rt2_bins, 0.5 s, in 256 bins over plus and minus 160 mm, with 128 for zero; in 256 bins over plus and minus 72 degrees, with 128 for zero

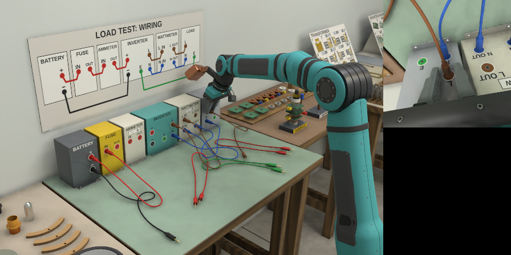R 742 -453 98, 39 -13 -91, 30 95 -1, 24. Camera 106 1005 742, 40 -82 -42, -90 -44 0

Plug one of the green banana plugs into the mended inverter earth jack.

0 96 141 150 128 126 111 200
